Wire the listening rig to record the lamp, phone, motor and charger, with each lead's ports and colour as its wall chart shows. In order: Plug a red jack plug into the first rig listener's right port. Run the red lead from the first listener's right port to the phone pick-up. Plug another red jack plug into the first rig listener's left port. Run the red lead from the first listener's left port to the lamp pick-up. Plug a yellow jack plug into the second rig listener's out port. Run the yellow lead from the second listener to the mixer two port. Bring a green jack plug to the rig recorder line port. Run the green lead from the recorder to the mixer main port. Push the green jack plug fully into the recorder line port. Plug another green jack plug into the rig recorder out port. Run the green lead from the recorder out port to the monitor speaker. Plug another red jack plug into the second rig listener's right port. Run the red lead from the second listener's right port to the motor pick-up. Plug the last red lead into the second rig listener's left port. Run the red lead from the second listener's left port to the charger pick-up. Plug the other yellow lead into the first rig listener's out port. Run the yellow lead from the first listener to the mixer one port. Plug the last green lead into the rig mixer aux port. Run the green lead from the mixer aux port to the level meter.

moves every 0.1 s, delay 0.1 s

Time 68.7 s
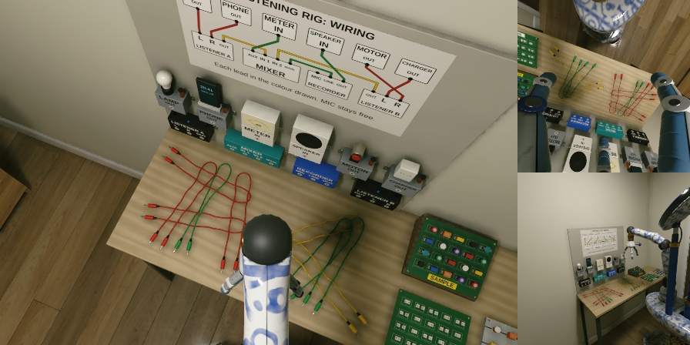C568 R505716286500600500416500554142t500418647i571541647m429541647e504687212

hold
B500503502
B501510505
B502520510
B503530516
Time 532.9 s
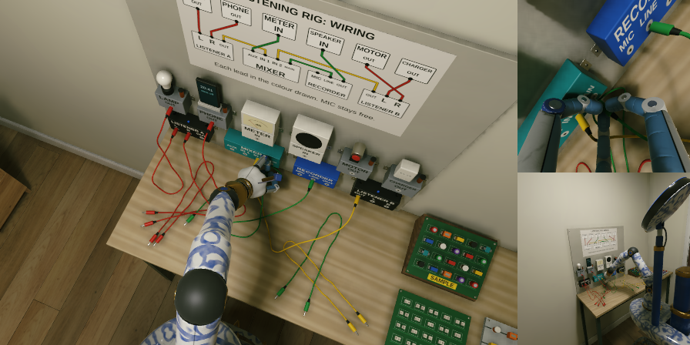C568 R512795370547566559488571430008t500490632i512505634m489507634e477700272

Rt500499501i498501499m502498499
Ri497501498m502498498
Rm502497498
Ri496500497
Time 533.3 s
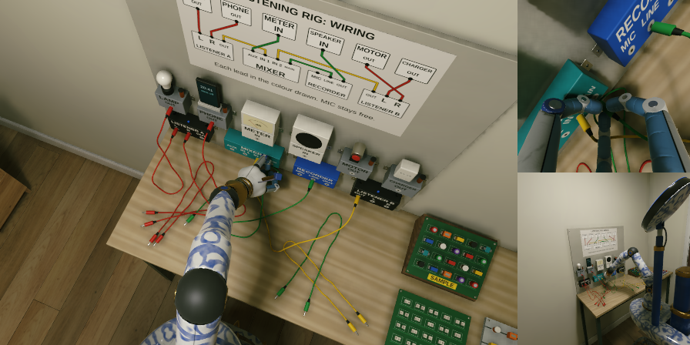C568 R512795370547566559488571430009t500489633i512506634m489508634e477700272

Rm503496498
Ri495500497m504496497
R500499498502504500500m504495497
R499499494505508499500i494500498
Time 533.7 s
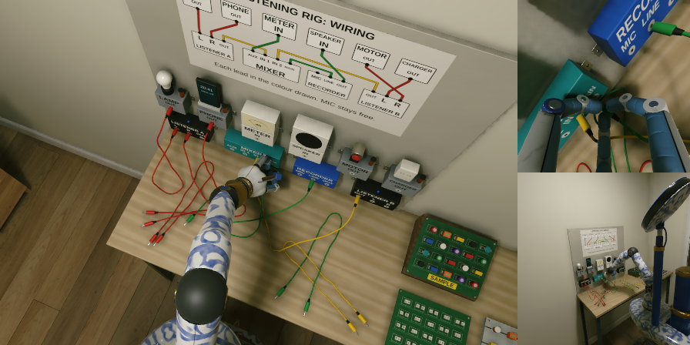C568 R512795371547566559488571430009t500489633i512506633m489508634e477700272

R498499495504507499500i494500497m505495496
hold
Ri493500497m506496496
hold
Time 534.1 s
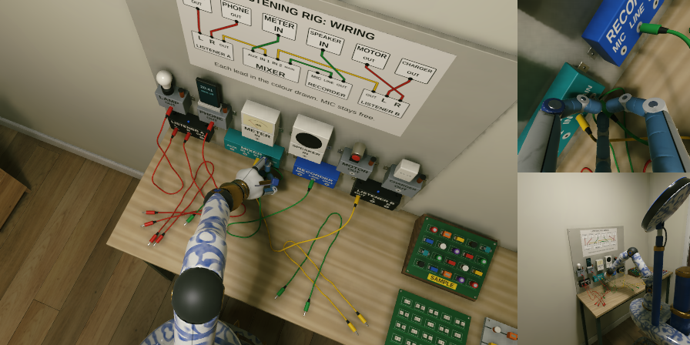C568 R512794369552563558483574435009t500489633i511506633m488506634e475700272

Rt500501499i493500496m507496495
R500500501497494501500i493499496
R501501502494487501500m508497495
R502500502496490500500i492499496
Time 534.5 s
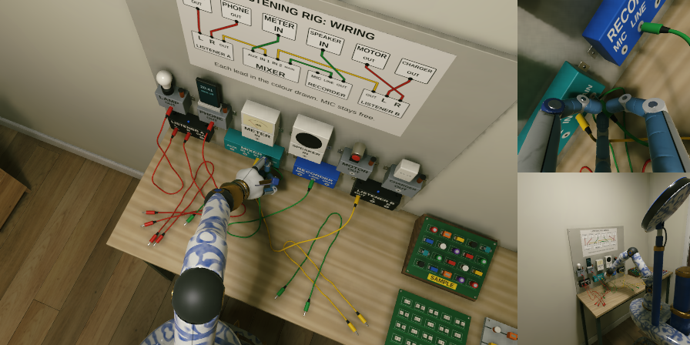C568 R512794369550564558485573433009t500489632i511506633m488505633e476700272

R501500503498496500500i492499495m509498495
R501500503
R502499503m510498494
R501499502t500500501i491499495
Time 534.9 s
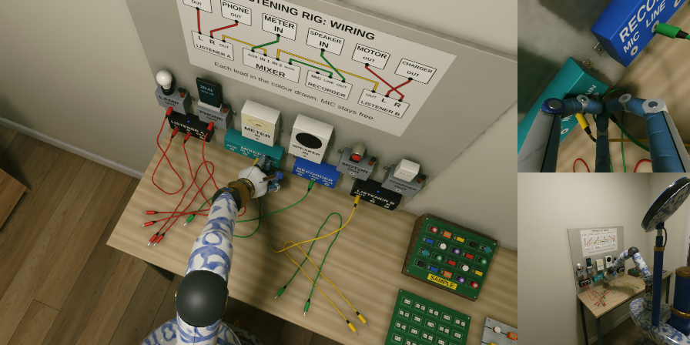C568 R512795370544567560492569429008t500489632i511506634m488505633e477699271

Rm510498494
Ri490498494m511498493
Ri490497494
hold
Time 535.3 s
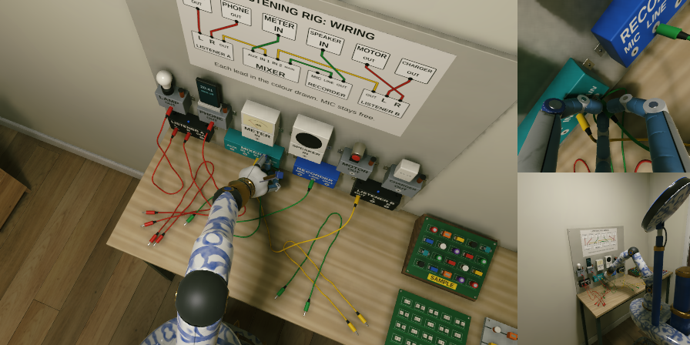C568 R512794370544567560492569429009t500489633i511507634m488506634e477700271

Ri490497493m512497493
R500500500501499500500i489496493
R498501496500495500500m512497492
R497502494500494499500m513497492
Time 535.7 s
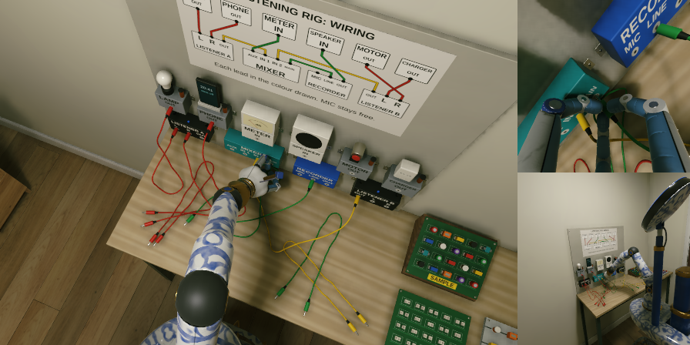C568 R512794370543567561492570429009t500489633i511507634m488506634e477699271

R498501496
Ri488496492
Ri487496492
Rt500500499m513498491
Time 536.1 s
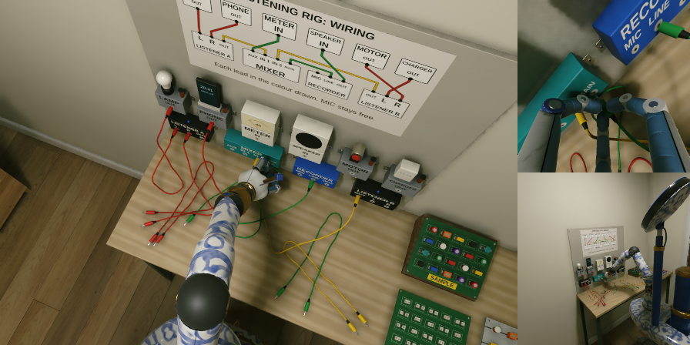C568 R511795369541566563497570429009t500489633i512506634m489505634e478699269

R501500500499499500500i487496491
R501500501499497500500t500501499i486496491m514498491
R502500503
R502500504500499500500t500501500m514499490
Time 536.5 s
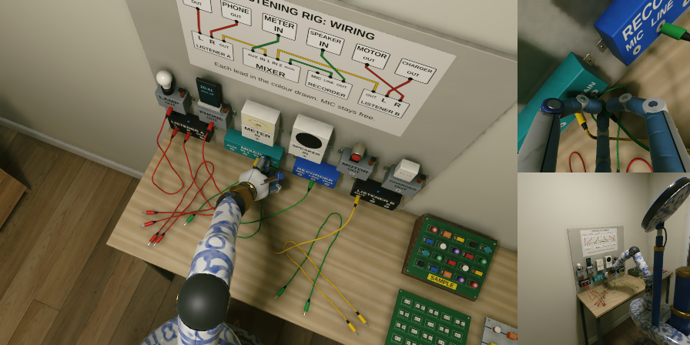C568 R512795369539567563498569428008t500488632i512506633m489505633e478699269

R501499504i485497490
R501499503m515499490
R501499502i485496490
hold
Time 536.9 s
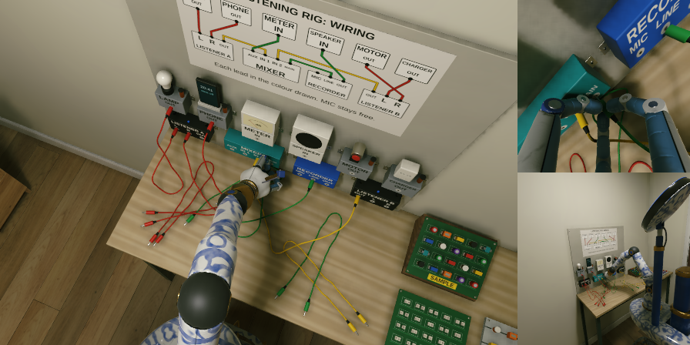C568 R512795371539567563499569428008t500489632i512506634m489506633e478699270

Ri484496489m515498489
R499499501m515498489
hold
Rm516497489
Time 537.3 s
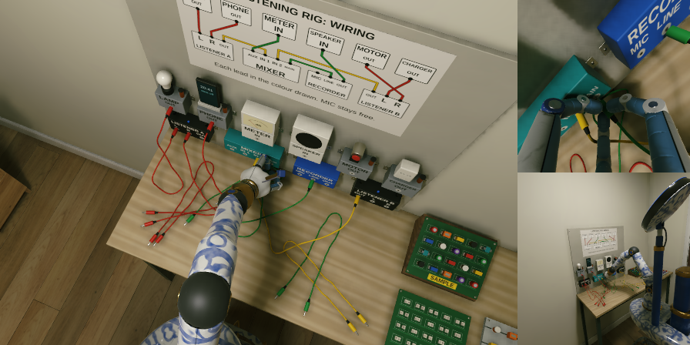C568 R512795371539567563499569428008t500489632i511506634m489506633e478699270

Rt500500501i483495488
R500499500504498498500
R500498500508497496500
R499498500510497496500i483495487
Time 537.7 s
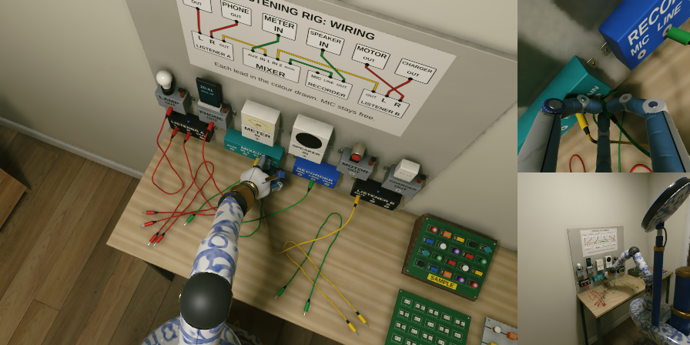C568 R512795371539564566501572430008t500489633i511506634m489506633e479699270

R499498501510497496500i482494487m516497488
R500498502507498498500m517496488
R500497504i482494486
R500497505
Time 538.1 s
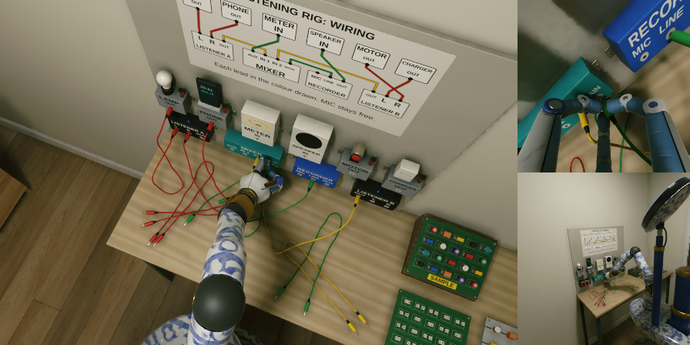C568 R512794371539554574506579439009t500489633i511507634m489507633e485700269

R501497505i482493486
R501500503
R501501502i481492485m518496487
R501501503m518495487
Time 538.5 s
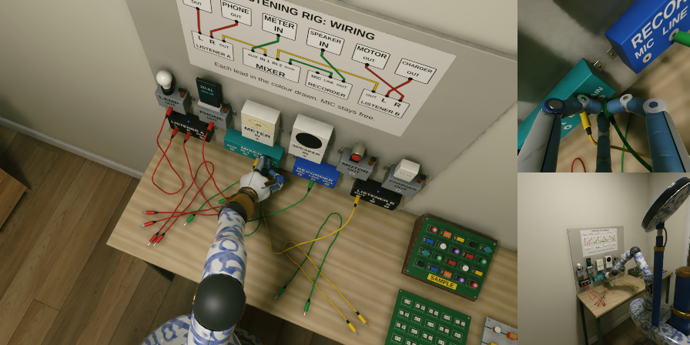C568 R512794372539554574506579439009t500489633i511507634m489506633e485700269

R501499503
Ri481492485
Rm519496487
Ri480492484
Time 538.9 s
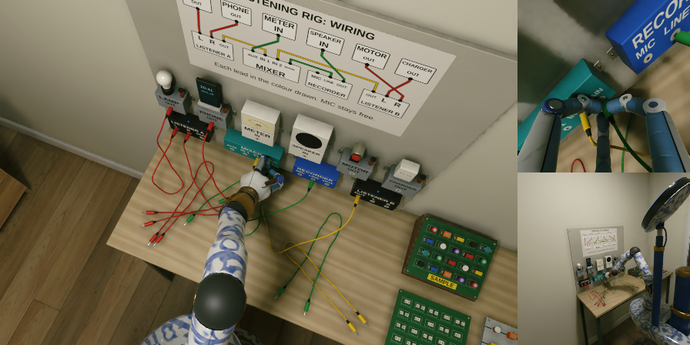C568 R513794372539554574507579439008t500489633i511507633m489506633e485700270

hold
hold
R500500501501500501500t500506499i492497495m507499496
R500501500502501503500i497498498m503500499
R501502500t500505500i498499499m501500500
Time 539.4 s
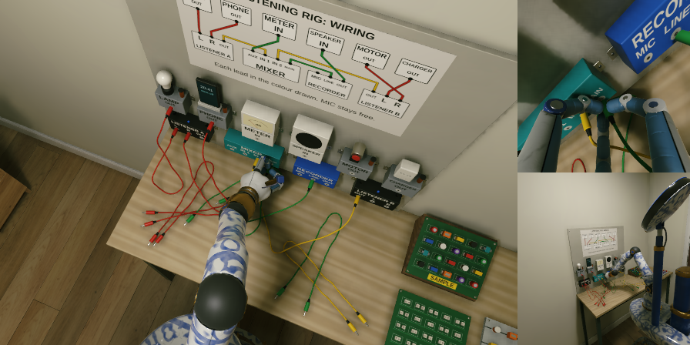C568 R513794372538554575505580440007t500492633i512507633m489506633e485700270

R501503501t500502498i495497497m504498498
R500502502t500505496i490494493m510495494
R499500503t500508493i485491489m514492490
R499498502t500509493i484491488m515492489
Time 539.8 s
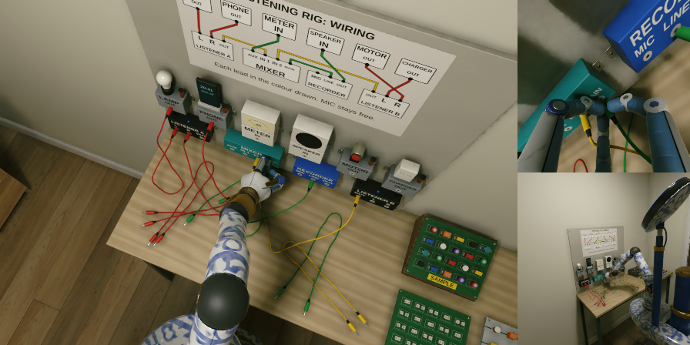C568 R513794372538554575504580441006t500494632i512507634m489506633e486701270

R501497501t500508495
R503498500t500506496
R503500500
R502501501
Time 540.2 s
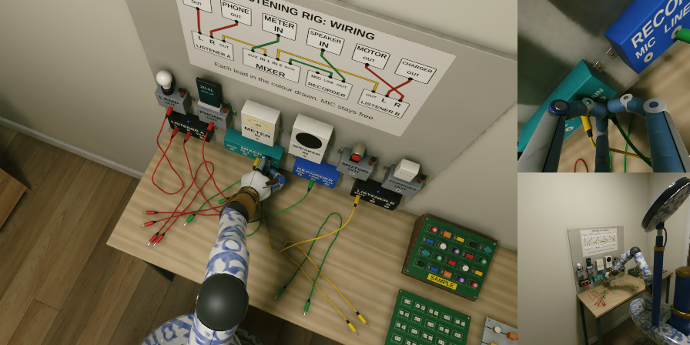C568 R513794372538554575504580440004t500497630i512508635m488504633e486701269

R501501502
hold
hold
hold
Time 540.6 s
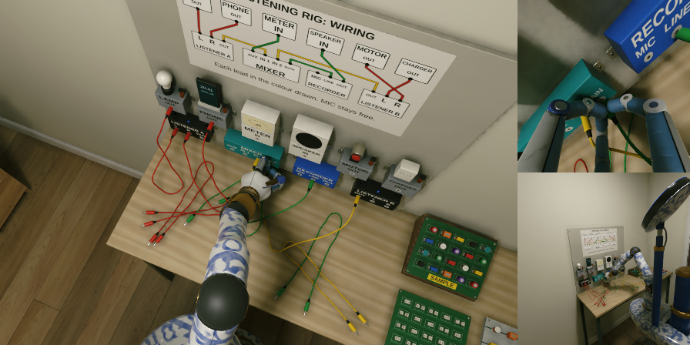C568 R513794372538554575504580440004t500497629i512508635m488503633e486701270

hold
Rm515495490
Rt500499500i490493492m510498493
Rt500492502i498498496m502502497
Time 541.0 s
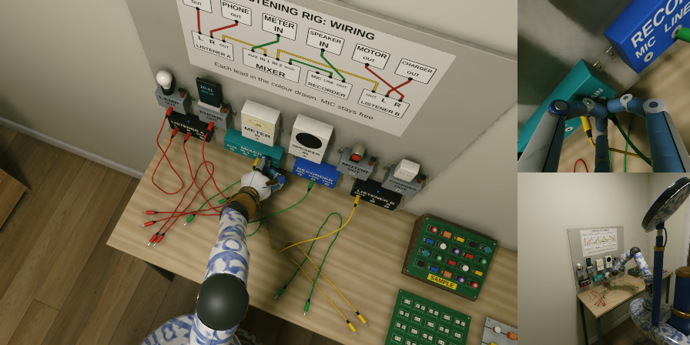C568 R513794373538554575504580440004t500497629i512508634m488503633e486701270

Rt500488503i502500498m498504499
Rt500489504i502501499m498505500
Rt500494502i502502500m498505501
R500500501t500495502i501501500m498504501
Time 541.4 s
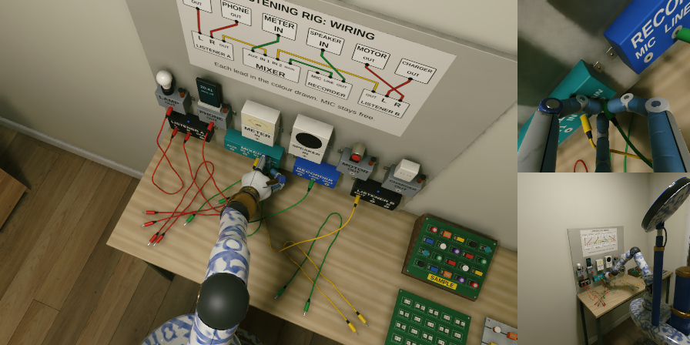C568 R513794373538554575504580441012t500487631i513507633m487506632e486701270

R500500501
R500500501502500499500t500493502i501501500m497503500
R500499500507499497500t500493502
R500499500513498496500t500493502
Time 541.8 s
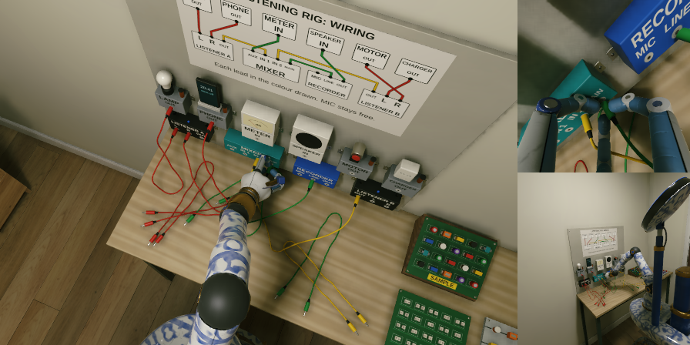C568 R513794373538551577505582443017t500484632i514509633m485509632e487701270

R499500500516498498500
R499501499518497500500t500500501m499501501
R500501498519497502500t500503500m499500501
R500502497519498504500
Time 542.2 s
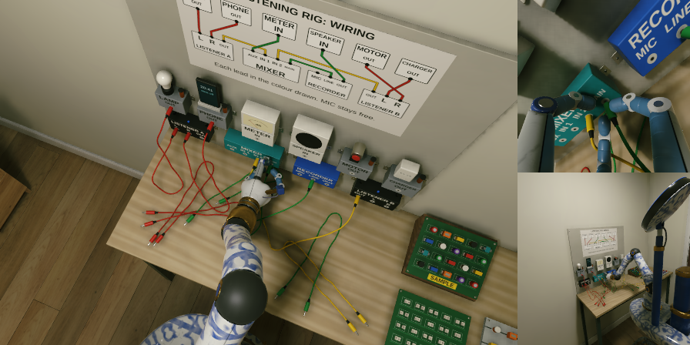C568 R513793373537530588509593465022t500479634i515509633m484510632e495705272

R500503498519501506500t500502499
R501505499517503507500t500501499m500499501
R501505499512503506500
R501504499508502503500e513516507
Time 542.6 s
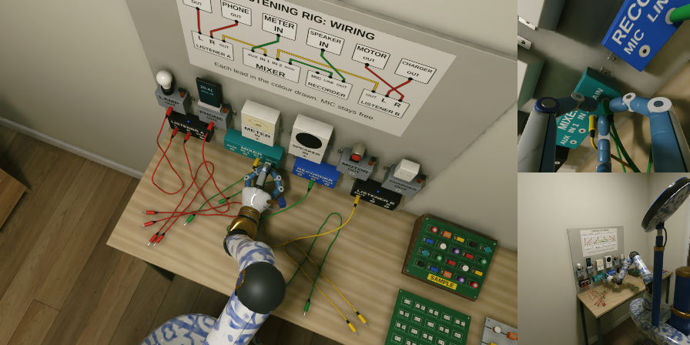C568 R513794372536511593499599489020t500482633i515509633m484509633e504715277

R501502499504502501500e510511503
hold
Rm500500499
hold
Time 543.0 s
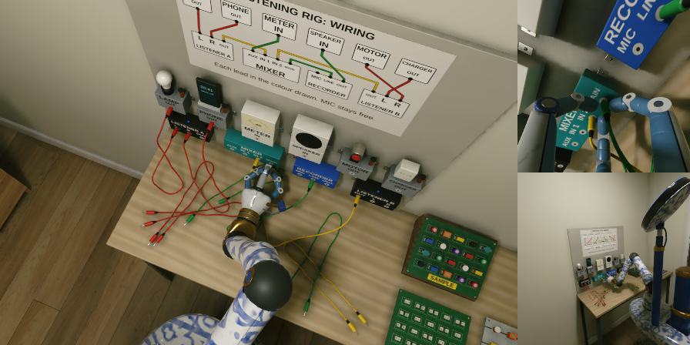C568 R513795372538507592497600494019t500482632i515509633m485508632e507719279

hold
R500500501
R499501501t500501500i499499500m500500501
Rt500505500i496497500m504498500
hold
Rt500504500i496497500m504498500
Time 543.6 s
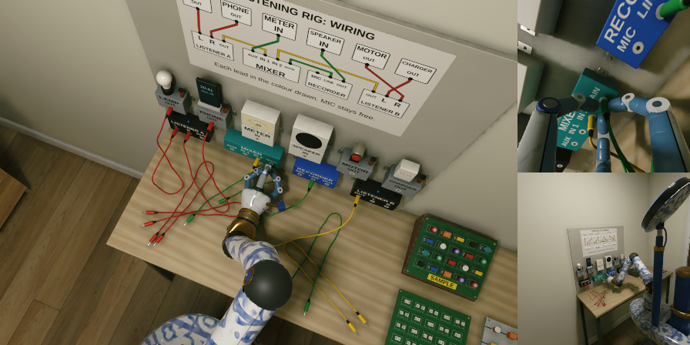C568 R513795372538507592497600494014t500485632i513508633m487507632e507719279

Rt500499500i499499499m501500500
Rt500505497i492495494m507496495
Rt500511492i484491486m516491487
Rt500517487i477488478m522488479
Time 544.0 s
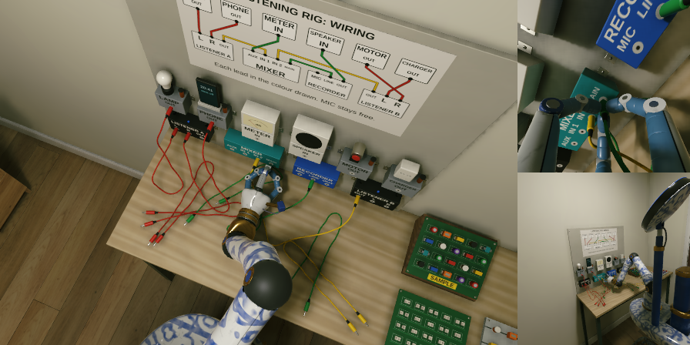C568 R513795372538507592498600494008t500488631i511505632m490506632e507719279

R500500500i478488479m521488480
R501501503t500516488
R503500506i477489480
R504500510
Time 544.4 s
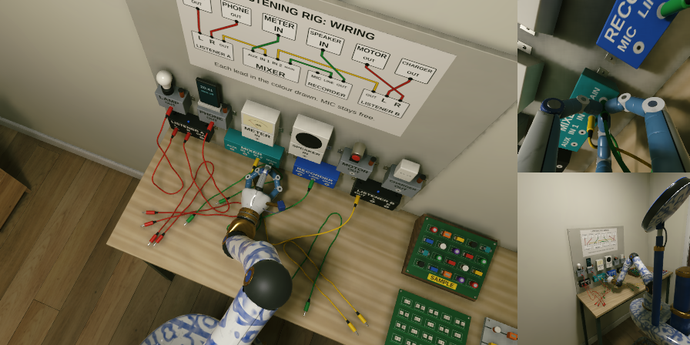C568 R513795372538507592498600494007t500489631i511504631m491506631e507720279

R505501512m520487481
R505501512
hold
R502501505
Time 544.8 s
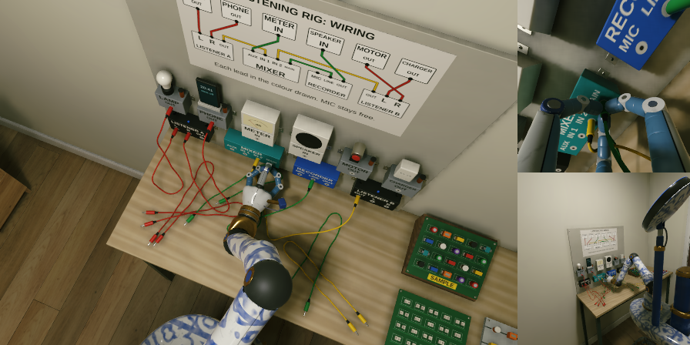C568 R513795374538507592498600494007t500489631i511505631m491506631e508720280

R501500501
R500500499
hold
Rt500515489i478489481m520488482
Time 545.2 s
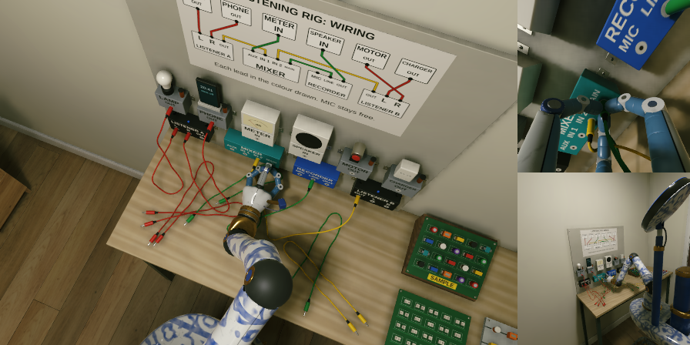C568 R513795374538507592498600494006t500489631i511505632m491506631e508720280

Rt500512492i482491486m516490487
Rt500510494i484493489m513491490
Rt500507495i487494491m511493492
Rt500500498i495499496m503498497
Rt500494500i503504499m495502500
Rt500492501i505505500m493503501
Rt500493502i506505501m493504501
Rt500497501i504503501m494503501
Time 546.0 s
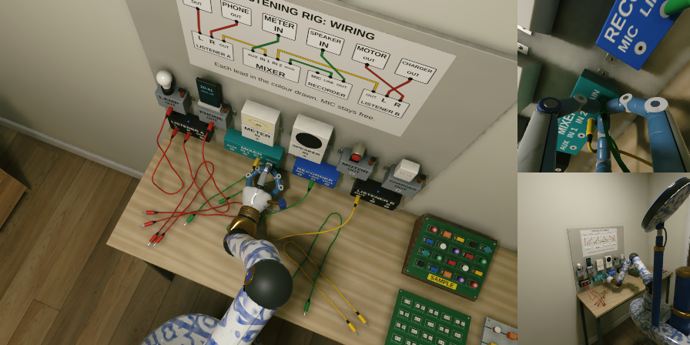C568 R513795374538507592498600494014t500484632i513507631m487507632e508720280

Ri501501501
Rm497502501
hold
Rm499501501
hold
Rm500500501
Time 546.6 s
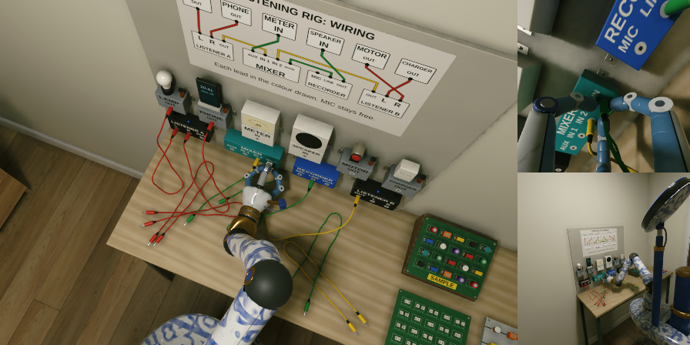C568 R513795374538507592497600494022t500481633i516510633m483510633e508720280

Rm501500500
hold
Rm501500500
R500501500
Rm501499500
hold
R499500501
hold
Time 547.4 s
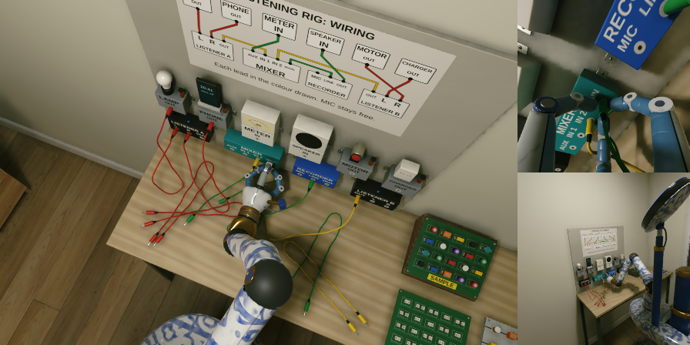C568 R513795374538507592497600494021t500481633i516510633m484509633e508720280

R499500499m499500500
R498500493
R495498488t500499500i501500500m497501500
R493495484
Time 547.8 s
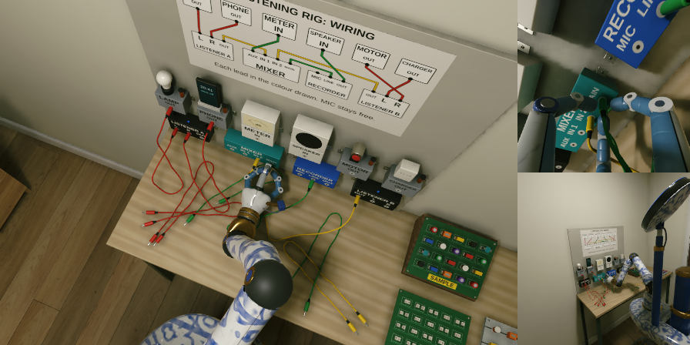C568 R512795372538507592497600494021t500481633i516510633m484509633e508720279

R492492481t500498500i502501500m496502500
R491490478
R494488476498500500500m499501500
R504485474491499500500m501500500
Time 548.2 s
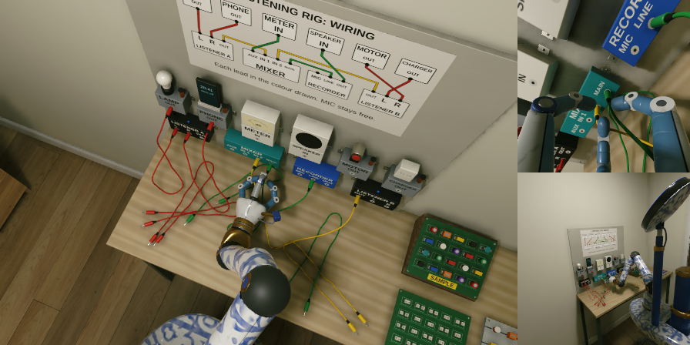C568 R509791361538508592497600492026t500479633i518510633m481511633e505713274

R515483474486499498500
R527486474487499496500
R537492476490499494500
R541500480495499491500
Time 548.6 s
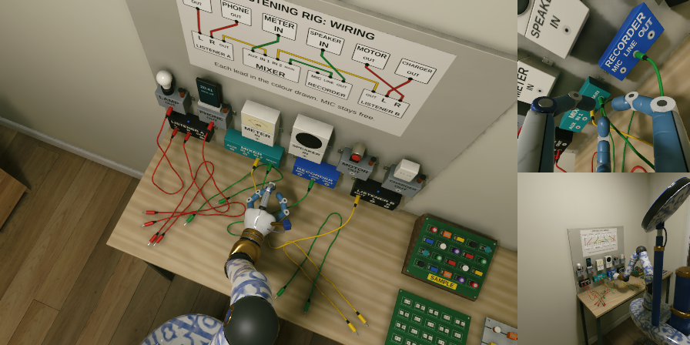C568 R517786351537521590502597476026t500479633i518511633m482511633e499701260

R541505486499499489500
R538511496504499489500e528519508
R530514504507500491500e532528517
R520514510507500494500
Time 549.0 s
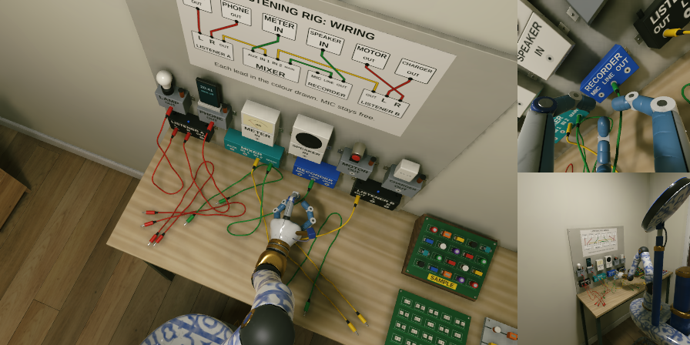C568 R534789347539515591517596477026t500479633i518511633m482511632e506703256

R513512512506500496500
R506507508504500498500
hold
hold
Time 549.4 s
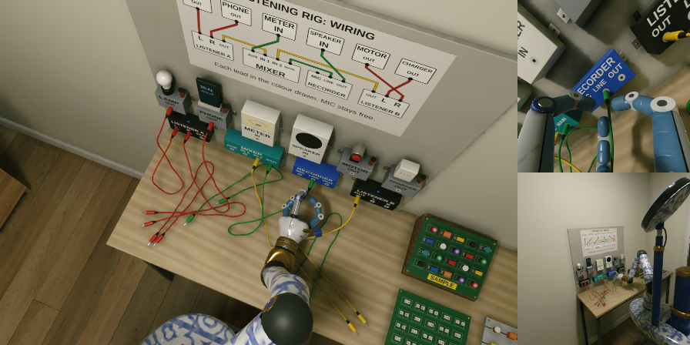C568 R539793351539507592522596484026t500479633i518511633m482511632e516713262

hold
R503502506500501501500
R507504512
R508505515
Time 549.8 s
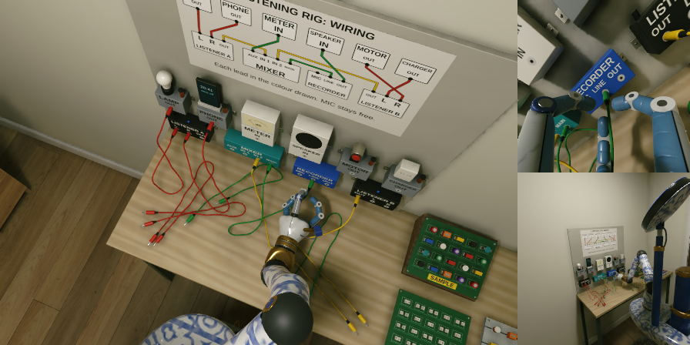C568 R540793352540507591521596484026t500479633i518511633m482511632e516714263

R507505514t500502500i498499500m502499500
R506503511t500503498i495497497m504497497
R504501509t500502500i498499500m502499500
R503500506t500503499i496498498m504498498
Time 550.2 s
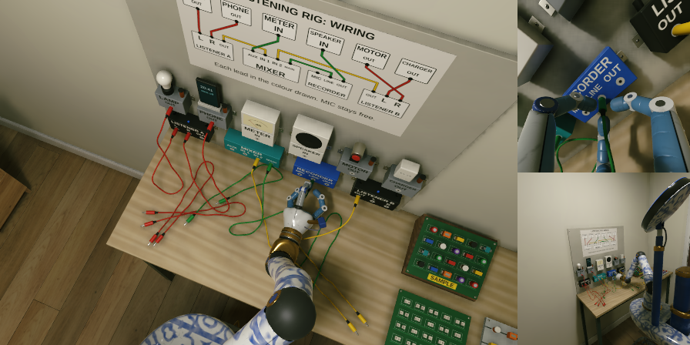C568 R543795358540507591521596484021t500481632i515509632m484509631e518717265

R502500504t500508496i490494493m510494494
Rt500501500i498499499m501499500
Rt500498502i503502503m497501503
Ri506503504m495503504
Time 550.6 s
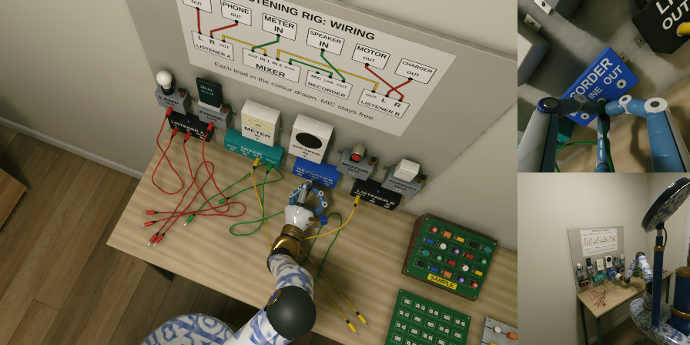C568 R544795360540507591521596484011t500485630i511506629m488507630e518718266

hold
Rm499501501
R499499501
R499499502t500503500i498499500m503499500
Rt500505500i496498500m505497500
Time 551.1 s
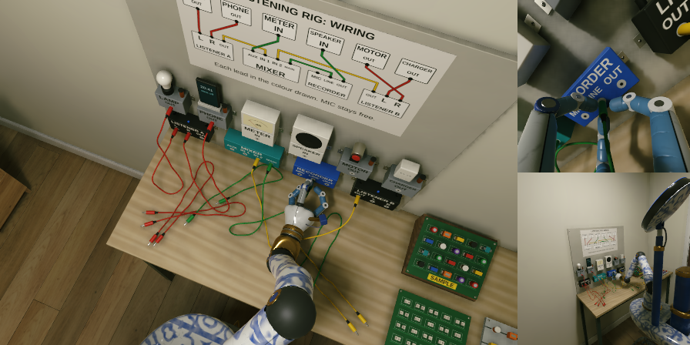C568 R543795360540507591521596484020t500482633i516509632m484509633e518718266

Rt500505500i496498500
Rt500505500i496498500m505497500
Rt500500499i499500500m501499499
Rt500505496i492496495m509495494
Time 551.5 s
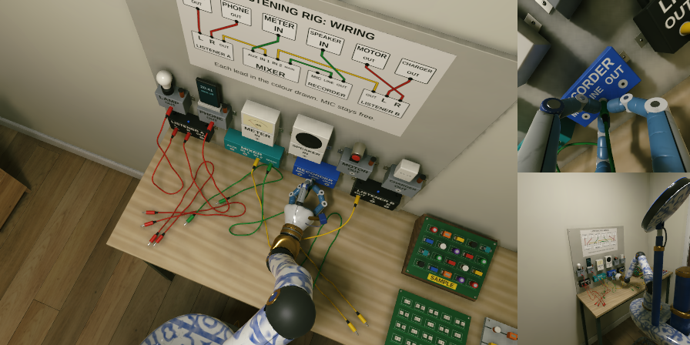C568 R543795360540507591521596484009t500488633i512507633m489506634e518718266

Rt500510493i486492489m515491488
Rt500513492i483490486m518490485
R500500500t500512492m516491486
R501500503t500511493i485491488m516491487
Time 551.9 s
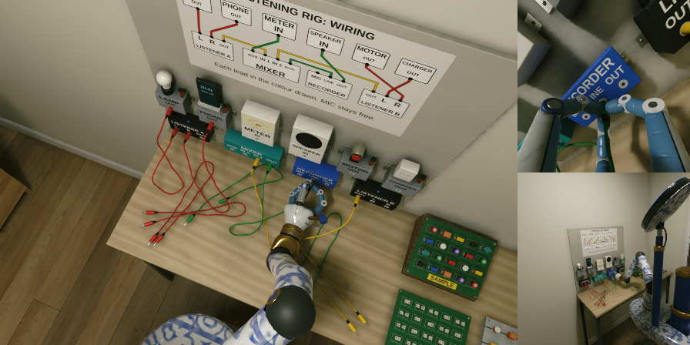C568 R543795360540507591521596484006t500489632i510506632m490505632e518718266

R503500506i486492489m515491488
R504500509i485491488m516491487
R505500511t500512491i484490486m518490485
R504500510t500514491i482489485m519489484
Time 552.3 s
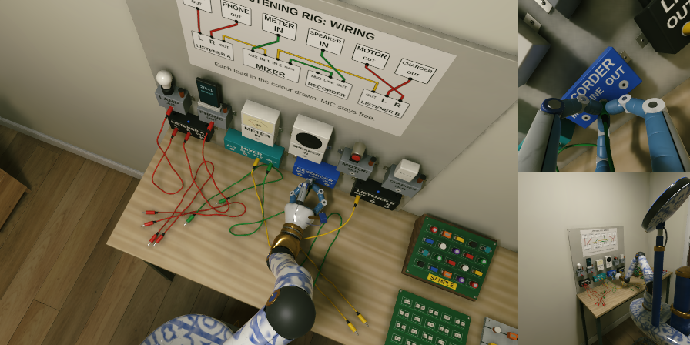C568 R544795361540507591521596484006t500489631i510506631m490505632e518718267

hold
R501500502t500515489i481489483m521488482
R500500498
R499500498t500515489i481489483m520489482
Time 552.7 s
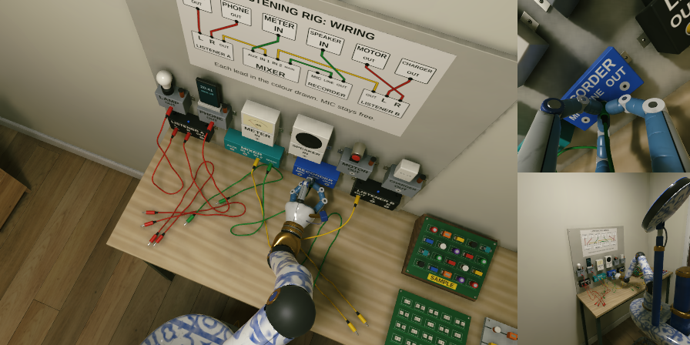C568 R544795362540507591521596484006t500489632i510506631m490505632e518718267

Rt500513490i483490486m518490484
Rt500513491i484490487m518490485
Rm517490485
R500500499t500511493i486492489m515492488
Rt500507494i490494492m511494491
Rt500499498i499499498m501500497
Rt500493500i505503500m494504500
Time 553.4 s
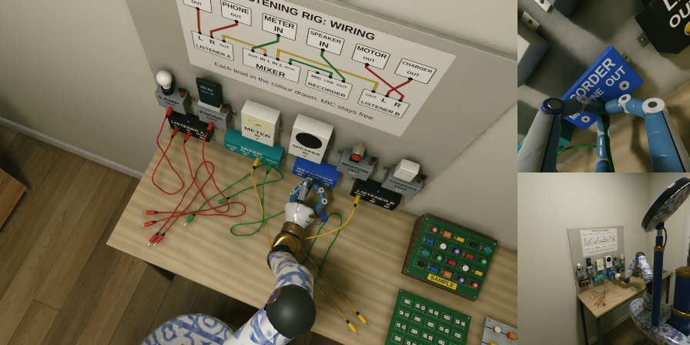C568 R544795362540507591521596484006t500489632i510506632m490505632e518718267

Rt500493501i506504501m493504501
Rt500494501i506504501m494504501
Rt500498501i503502501
Rm499501500
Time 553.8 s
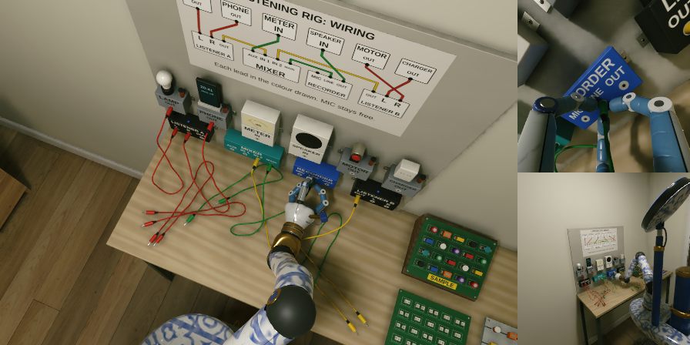C568 R544795361540507591521596484021t500481633i516509632m484509633e518718267

hold
Rm501500500
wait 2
R498500494
R495499488t500499499i501500500m499500500
R493496484
